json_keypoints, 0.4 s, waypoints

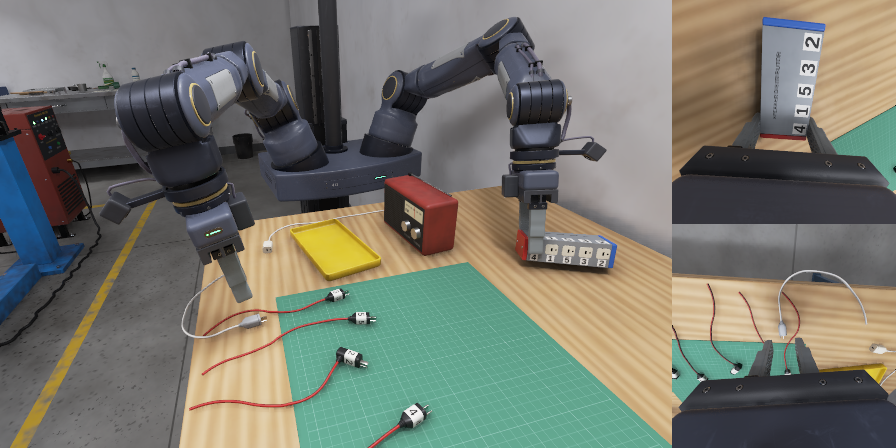R 652 -395 72, -1 17 -98, -100 -2 0, 31. L 678 83 33, 24 -7 -97, 78 -58 24, 60. Camera 1071 -411 344, -84 31 -44, 36 93 -4
{"right": {"points": [652.4, -416.1, 190.0, 677.3, -394.7, 71.8, 626.0, -395.6, 71.9]}, "left": {"points": [649.2, 91.8, 149.2, 709.5, 60.1, 42.6, 646.8, 106.7, 23.6]}}

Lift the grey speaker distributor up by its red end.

{"right": {"points": [652.5, -415.9, 190.1, 677.4, -394.5, 71.9, 626.1, -395.4, 72.0]}, "left": {"points": [649.6, 93.5, 145.5, 705.9, 65.2, 37.5, 650.7, 106.1, 21.1]}}
